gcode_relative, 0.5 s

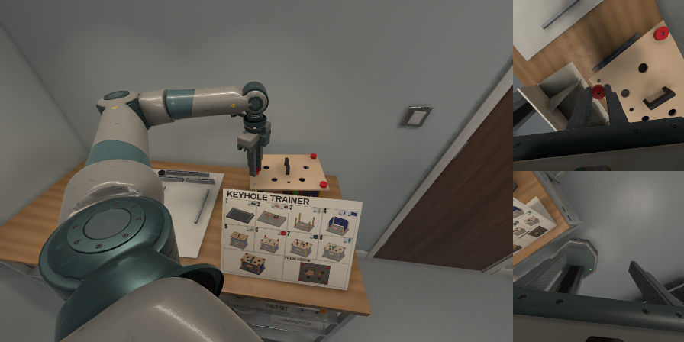R 467 -233 502, 0 0 -100, 0 -100 0, 128. L 474 464 253, 0 0 -100, 96 29 0, 25. Base. Head 47 41. Camera 112 63 719, 51 56 -66, 74 -68 0

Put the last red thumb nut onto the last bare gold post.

T2 G91 G1 X0.0 Y0.1 Z-45.0 A0.0 B0.0 C0.0 S0.2
